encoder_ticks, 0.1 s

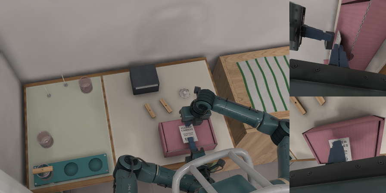R joints 63 30 -72 93 71 -86 59, 474 -85 107, 1 17 -99, -1 -99 -17, 0. L joints 54 -3 -114 96 -18 -106 19, 403 -81 90, 96 -1 -26, -26 2 -96, 0. Torso joints 461. Base. Camera -2 217 1353, 45 -11 -89, -19 -98 2
2764,2386,1231,3109,2860,1065,2721,0,2666,2013,749,3141,1839,841,2264,0,461,0,0,2048

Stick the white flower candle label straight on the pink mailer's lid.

2747,2382,1224,3095,2845,1084,2712,0,2663,2014,748,3137,1838,845,2267,0,461,0,0,2048
